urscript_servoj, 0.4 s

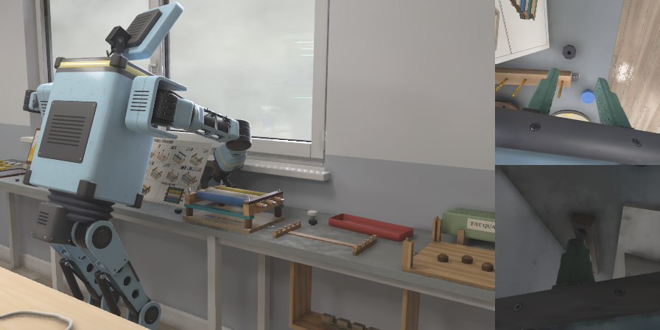R joints 93 18 -110 70 68 -17 -28, 615 -7 790, 44 55 -71, -86 4 -51, 0. L joints 120 83 -112 136 -99 80 -48, 320 358 931, 0 1 -100, -98 18 0, 46. Torso joints 458. Base. Camera -1107 -1423 1274, 80 58 -16, 59 -81 1
servoj([1.6242, 0.3163, -1.9263, 1.2244, 1.1807, -0.2891, -0.4898]) # right
rq_move(255) # right
servoj([2.0891, 1.4548, -1.9610, 2.3676, -1.7259, 1.4032, -0.8302]) # left
rq_move(148) # left
set_torso([0.458])
set_base([0.000, 0.000, 0.0000])

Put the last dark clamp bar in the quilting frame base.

servoj([1.6170, 0.3887, -1.8707, 1.3351, 0.8678, -0.5476, -0.2371]) # right
servoj([2.0891, 1.4534, -1.9607, 2.3663, -1.7250, 1.4032, -0.8303]) # left
set_base([0.000, 0.000, -0.0001])
